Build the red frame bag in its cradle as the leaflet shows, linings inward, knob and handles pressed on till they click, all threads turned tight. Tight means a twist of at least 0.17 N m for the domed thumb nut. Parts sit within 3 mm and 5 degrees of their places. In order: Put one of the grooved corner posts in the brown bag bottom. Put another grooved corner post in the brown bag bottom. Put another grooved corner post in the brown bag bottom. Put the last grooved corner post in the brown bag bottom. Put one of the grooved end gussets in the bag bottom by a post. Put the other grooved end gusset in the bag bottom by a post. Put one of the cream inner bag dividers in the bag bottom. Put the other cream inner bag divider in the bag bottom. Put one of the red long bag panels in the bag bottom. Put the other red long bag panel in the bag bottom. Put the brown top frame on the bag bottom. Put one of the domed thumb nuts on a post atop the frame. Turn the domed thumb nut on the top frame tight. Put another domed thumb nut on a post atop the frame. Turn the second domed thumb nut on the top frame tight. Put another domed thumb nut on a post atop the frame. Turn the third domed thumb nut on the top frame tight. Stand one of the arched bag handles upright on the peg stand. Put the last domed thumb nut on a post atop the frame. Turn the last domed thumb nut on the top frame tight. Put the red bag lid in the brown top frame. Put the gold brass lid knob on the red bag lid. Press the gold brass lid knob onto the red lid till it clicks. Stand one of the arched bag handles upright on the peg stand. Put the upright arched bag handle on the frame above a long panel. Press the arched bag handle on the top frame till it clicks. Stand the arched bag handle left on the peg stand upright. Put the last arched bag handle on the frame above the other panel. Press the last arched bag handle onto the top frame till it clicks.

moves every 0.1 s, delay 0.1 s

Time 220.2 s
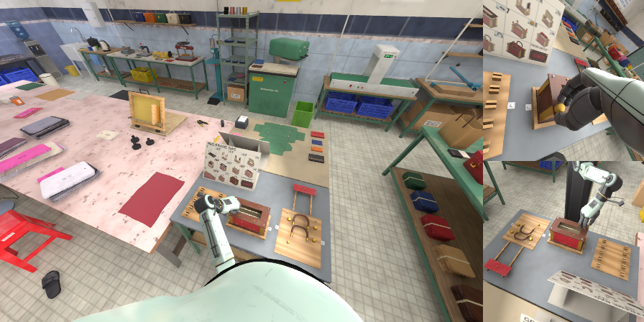C546 R483715359500600499573500568030t519531649i531580650m508582650r487550572e498669256 E523546

R500500499501466501500r500499506
R500500499501467500500
R501500499501470500500
R501500500500472501500r500500501
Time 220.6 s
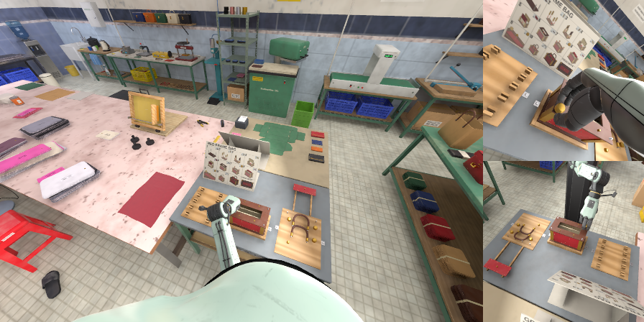C546 R483714359501600500530500595030t520532649i531580650m508581650r487548579e502670246 E523546

R500500500500472501500
R500501500500472501500
R500501500500472501500
R501500500501472501500
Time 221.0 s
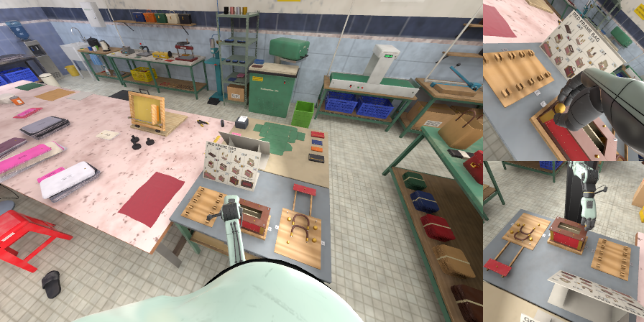C546 R483715358500600499487501599030t520532649i531580650m508581650r487548580e503670245 E523546

R501500500501473501500
R500500500500472500500
R500500501499469500500
R500500501499468500500
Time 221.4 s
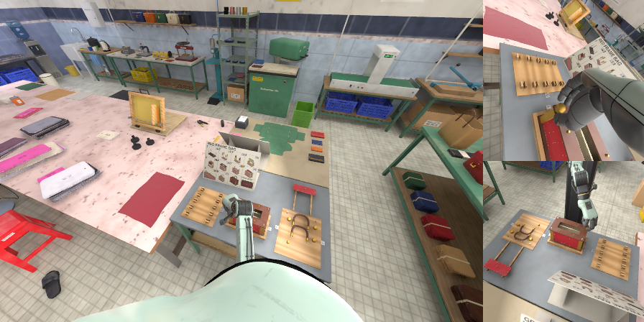C546 R483715359500600500446500584030t520532649i531580650m508581650r487548580e503670252 E523546

R501500501500467500500
R501500500499464500500
R500500500499461500500
R500500501499459500500
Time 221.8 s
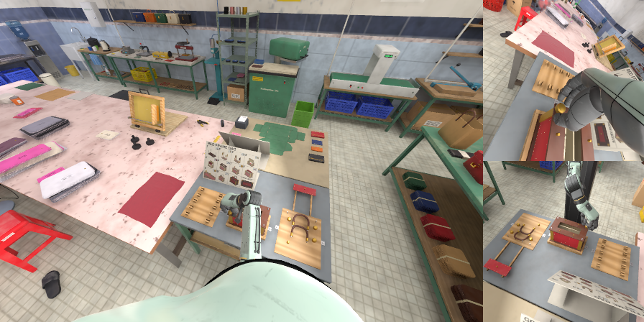C546 R483715359500600501411500545030t520532649i531580650m508581650r487548580e505667266 E523546

R500500501499456500500
R500499501499455500500
R500499500498455500500
R500499500498459499500
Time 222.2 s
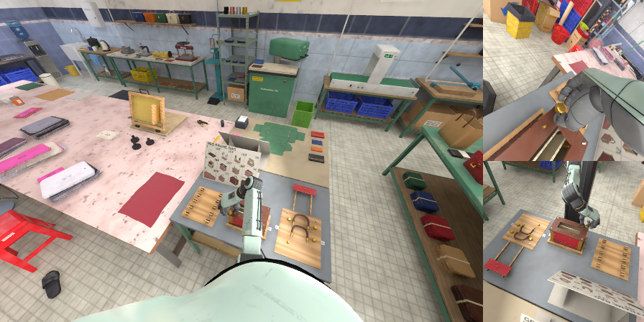C546 R483715359499600501402500479030t520532649i531580650m508581650r487548580e506660286 E523546

R500499500499476499500
R500499499
hold
hold
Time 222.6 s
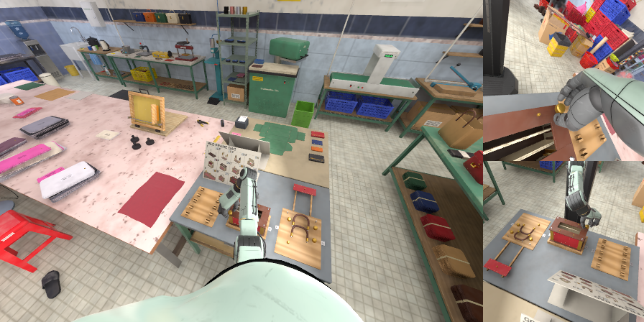C546 R483715359500600500413500452030t520532649i531580650m508581650r487548580e505657292 E523546

Rt500502500i499498500m500498500
R500501501t500505500i499495500m500495500
R500501501500502500500
R500500500500503500500t500504500i500495500m500495500
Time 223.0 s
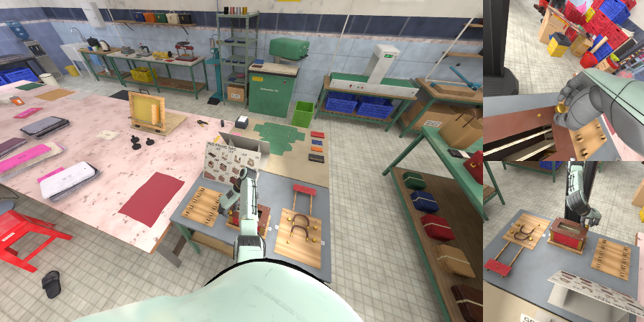C546 R483715359500600500412500452024t520535649i530578650m508578650r487548580e505657292 E523546

R500500499500504500500t500504500i500495500m500495500
R500500499500507500500t499500500i501500500m500499500
R500501499500522500500t500505499i500499499m500498499r500500499
R500501499500538500500t501511497i499497499m500497498r500500496
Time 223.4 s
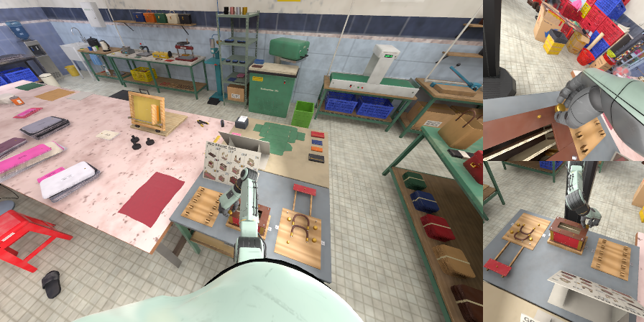C546 R483715359500600500407500463020t519536649i531574650m508575650r487548580e506660288 E523546

R501500499500544500500t502514496i499494498m500495497
R500500498500545500500r500500496
R500500498501544500500t503512497i499493498m499493498r500500497
R500499499501541500500r500500497
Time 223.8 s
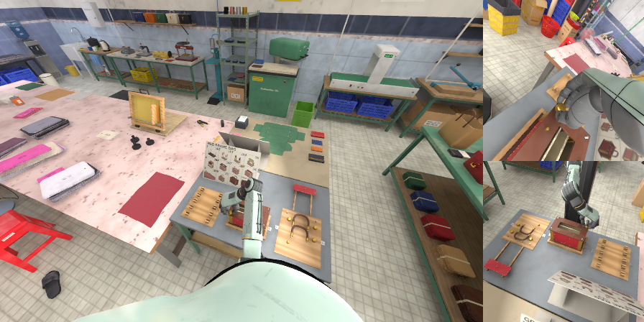C546 R483715359500600499404501527016t518539648i531574649m508574649r487548575e505667268 E523546

R499499499501539500500t504512497r500500497
R500500499501537500500r500501497
R500500499501533500500
R499500499501531500500r500501497
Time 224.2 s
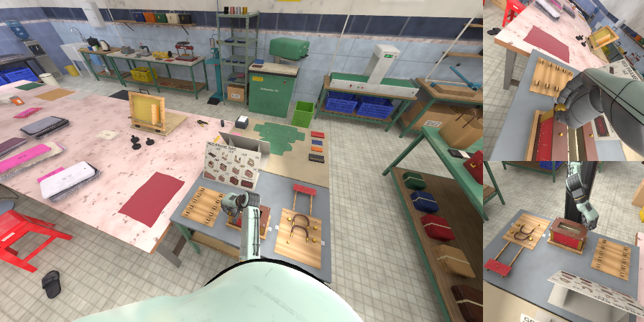C546 R483715359500600499435501576016t519539648i531574650m507573650r487549571e504670253 E523546

R499500500501530500500
R500499500501529500500
R500499499501528499500r500502498
R499500500500527499500
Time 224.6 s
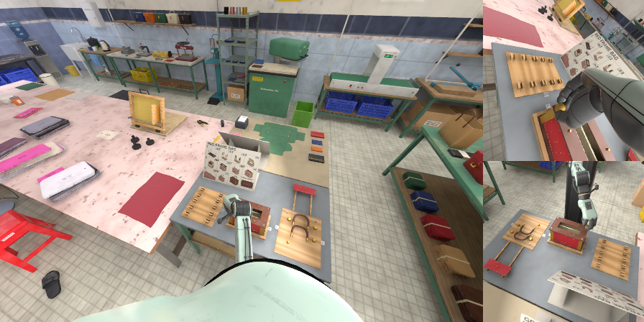C546 R483715359500600500474500597016t520539648i531574650m507573650r487550569e503670245 E523546

R499500500500527500500
R500500500501528500500
R500500500501528499500
R499499500500528499500
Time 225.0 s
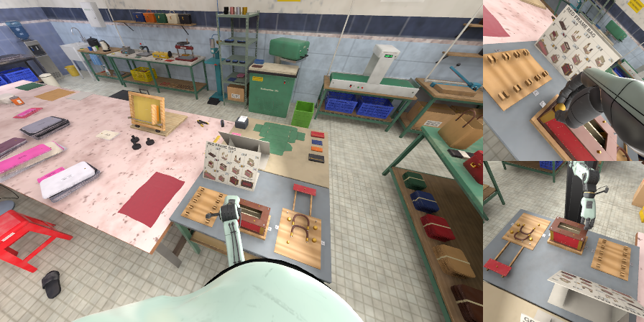C546 R483715359499600500516500599016t520539648i531574650m507573650r487551567e502670245 E523546

R499500500499530500500
R500500500500532500500
R500499500500533499500
R500500501499535499500
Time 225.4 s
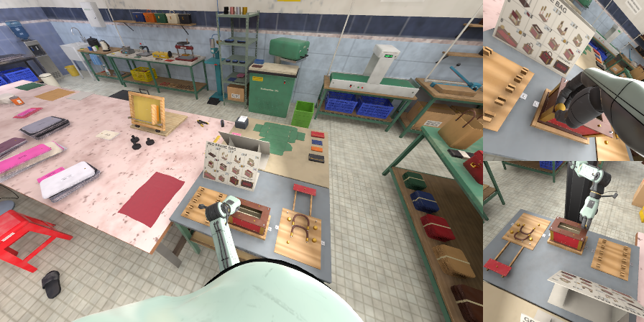C546 R483715358500600501559500581016t520539648i531574650m507573650r487551567e499670253 E523546

R500500501499539500500
R500500501499541500500
R500500501499543500500t501512496i499493498m500496498
R500499501499543500500
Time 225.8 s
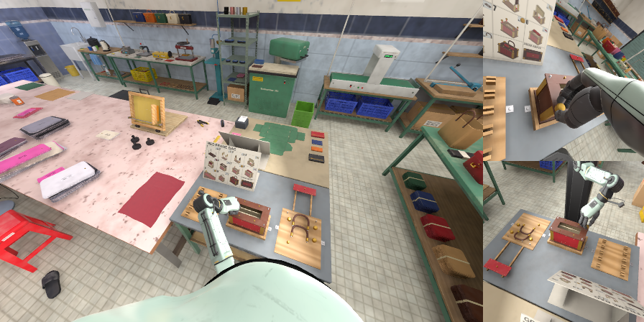C546 R483715359500600501594500533016t520538648i531574650m507572649r487551567e491666269 E523546

R500499501499528500500
R501499500
R501499499499501500500
hold
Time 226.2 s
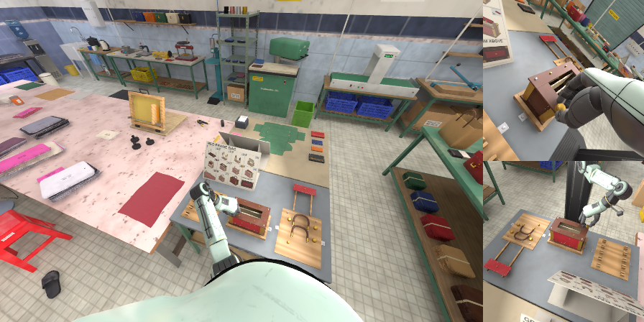C546 R483715359500600501600500500016t519538648i531573650m507573649r487551567e488663276 E523546

hold
hold
R501499500500499500500t502510497i499495498
R501499500500498500500t501504499i500498499m500499499
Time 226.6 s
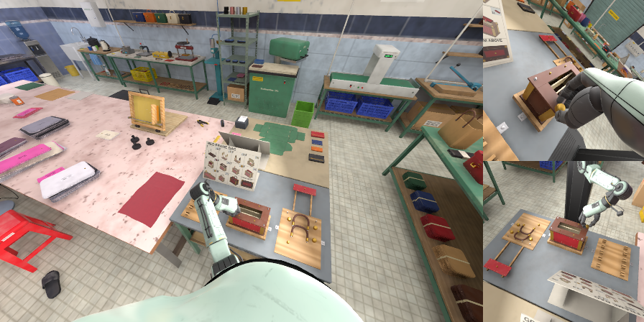C546 R483715359500600500600500500016t519538648i531573650m507573649r487551567e488663276 E523546

R501499500500496500500t500499500i500501500m500501500
R500499500500491500500
R500499500500477500500i500501500m500501500
R500500500500463500500t500500499i500501500m500502500
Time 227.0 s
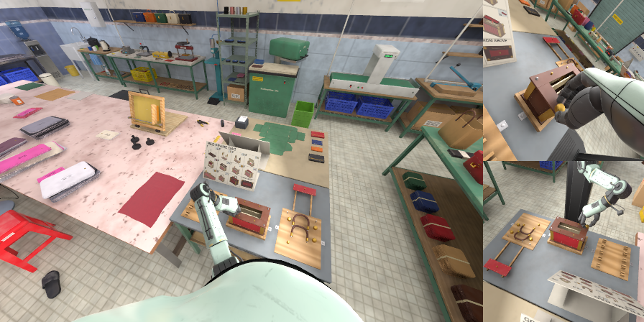C546 R483715359500600500599500512019t519536648i531574650m507574649r487551567e490665271 E523546

R500500499500458500500t500498500i500503500m500503500
R501500498501458501500t500495500i500506500m500507500r500499503
R501500499501460501500m500505500r500499506
R500500500501464500500m501503500r500499506
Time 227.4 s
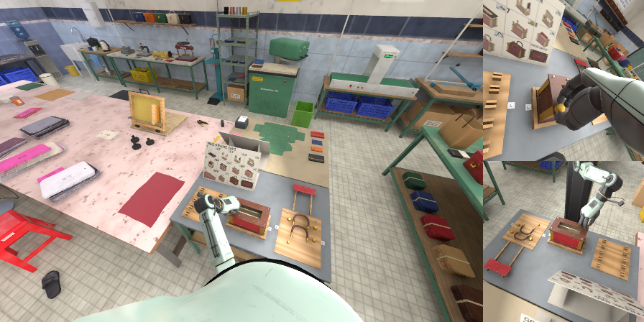C546 R483715359500600499573501568026t519533648i531578650m507579649r487551569e498669255 E523546

R500500500501466500500t500499500r500499507
R500501500501467501500r500499506
R500500499501470501500r500498505
R500500499501472501500r500499503
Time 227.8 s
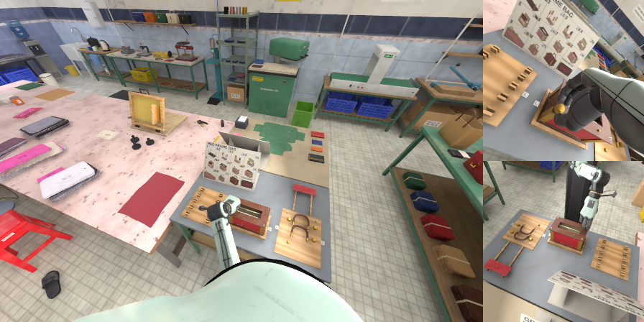C546 R483715359501600500530500595030t519531648i531580650m508580649r487549577e502670246 E523546

R500500500500472501500
R501500501500472501500
R501500501500472501500
R500501500500472501500
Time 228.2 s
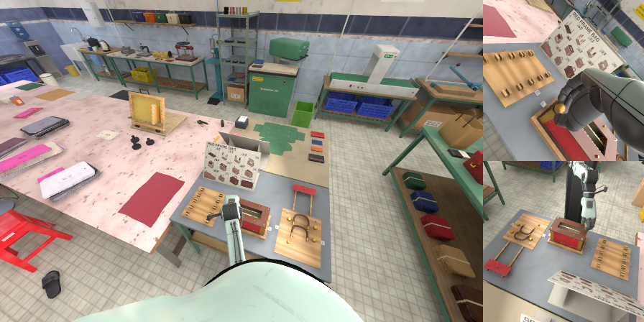C546 R483715359500600500487500599030t519531648i531580650m508580649r487548579e503670246 E523546

R500500500500472500500
R501500500500472500500
R501500500500470501500
R500500500500468501500
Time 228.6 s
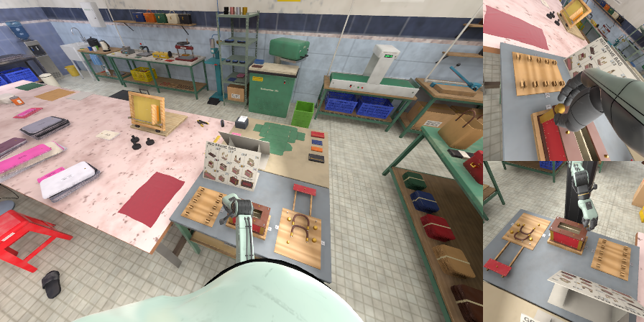C546 R483715358501600500446500584030t519531648i531580650m508580649r487548579e504670252 E523546

R500500501500467500500
R500500501499464500500
R500500501499461500500
R501500501499459500500
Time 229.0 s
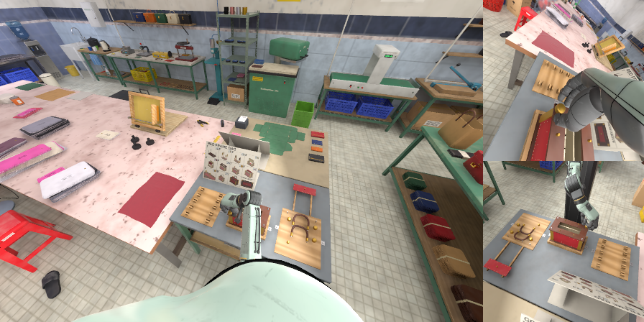C546 R483715359500600501410500544030t519531648i531580650m508580649r487548579e506667267 E523546

R501500500499457500500
R500499500499455500500
R499499501498455499500
R500499501498459499500
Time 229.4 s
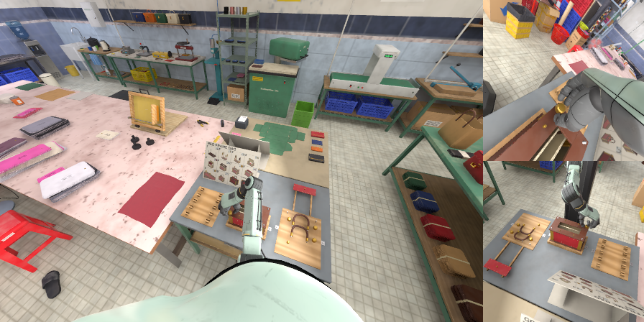C546 R483715359500600501402500479030t519531648i531580650m508580649r487548579e506660286 E523546

R500499500499476500500
hold
R500499498499499499500
R500499499
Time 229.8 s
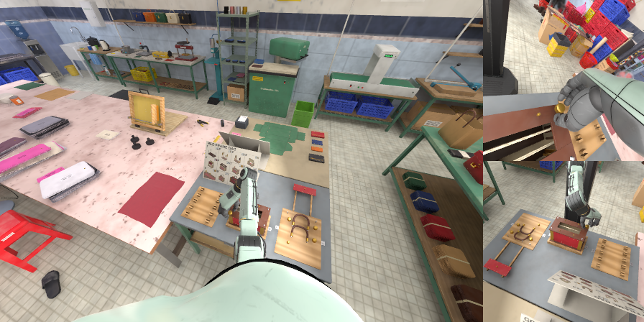C546 R483715359499600500413500451030t519531648i531580650m508580649r487548579e505657292 E523546

Rt500501500i500499500m500499500
R500501501500501500500t500505500i500496500m500496500
Rt500508500
R500500500500502500500t500504500i500496500m500496500
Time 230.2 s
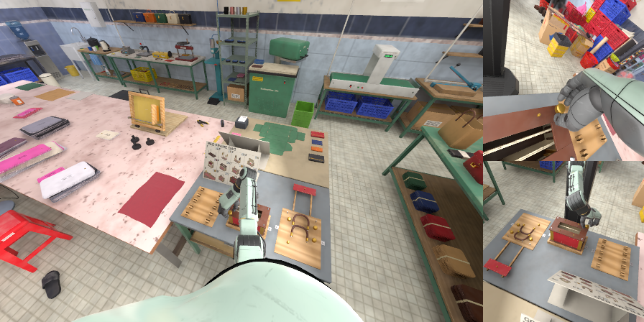C546 R483715359500600500412500452025t519534648i531578650m508578649r487548579e505657292 E523546

R500500499500503500500t500503500i500496500m500496500
R500500499500504500500t500498500i500496500m500496500
R500500500500509500500t500499500i500499500m500499500
R500501500500524500500t501504499i499500500r500500499
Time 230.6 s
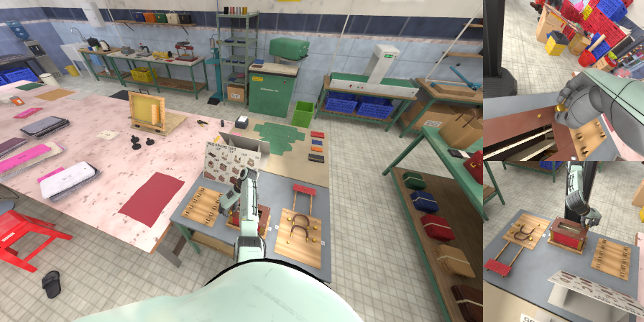C546 R483715359500600500410500457019t519536649i531574650m508574650r487548579e505658290 E523546

R501501500500538500500t501509498i499498499m499498499r500500496
R501500498500544500500t501511497i499496498m499496498
R500500498501545500500t502511497i499495498m500495498r500500496
R499500499501544500500i499494498r500500497
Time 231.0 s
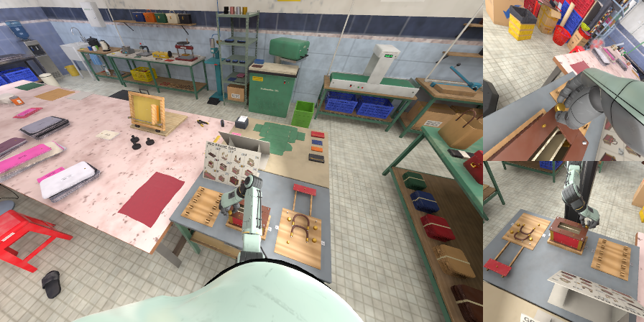C546 R483715359500600499401500513016t518539648i531574649m508574649r487548576e506666273 E523546

R499500499501541500500m500495498r500500497
R499500499501539500500t503510498m500494498r500500497
R500499500501536500500t503511497r500501497
R500499500501532500500r500501497
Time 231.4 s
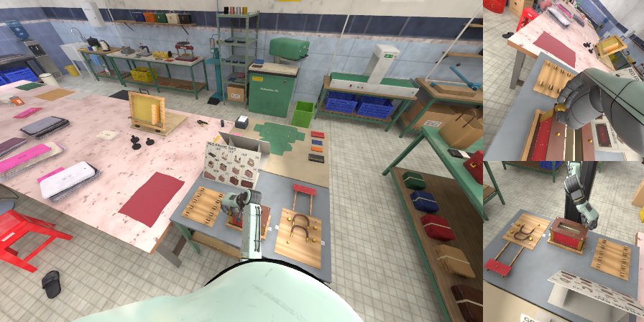C546 R483715359500600499427501568016t518539648i531574649m508574649r487549572e504669256 E523546

R499500500501531500500
R499500500501530500500i499494499r500501497
R499500500501528500500
R499500500501527500500
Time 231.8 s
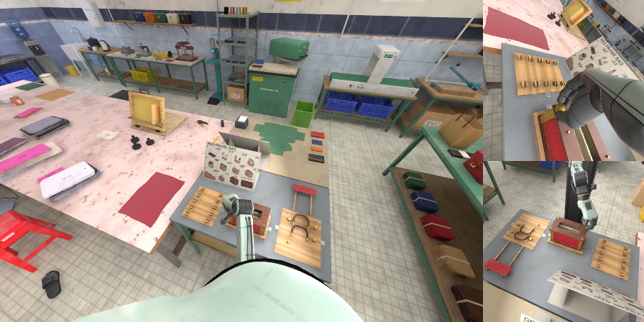C546 R483715359500600500465500594016t519539648i531574649m508573649r487550569e503670247 E523546

R499500500500527499500r499502499
R499500500500528499500
R499500500500528500500
R500500500500528500500
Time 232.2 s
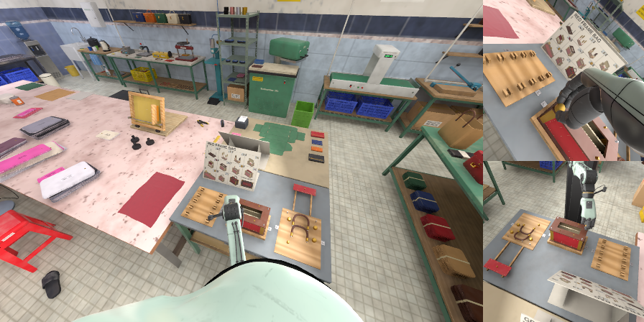C546 R483715358500600500507500600016t518539648i531574650m508573649r486552567e503670245 E523546

R500500500500528499500
R499500501500530499500
R499500501500532499500
R500500501500533499500
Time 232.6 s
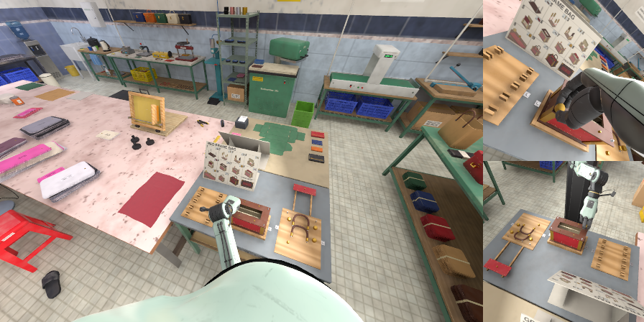C546 R483715359499600500549500587015t519539648i531573650m508573649r486552567e500670251 E523546

R500500501499536499500
R500500501499540500500
R500500501499542500500
R500500501499543499500
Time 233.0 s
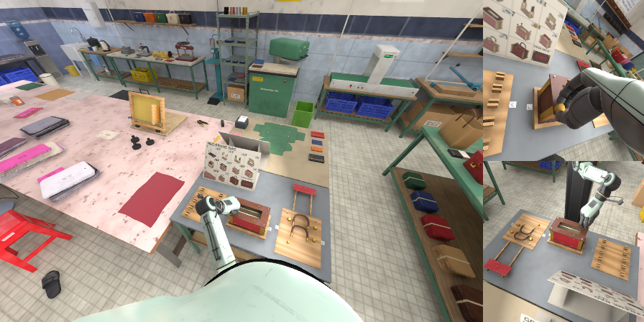C546 R483715359499600501589500546015t519539648i531573650m508573649r486552567e493667265 E523546

R500500501499541499500
R500499501499526500500
hold
R501499500499501500500
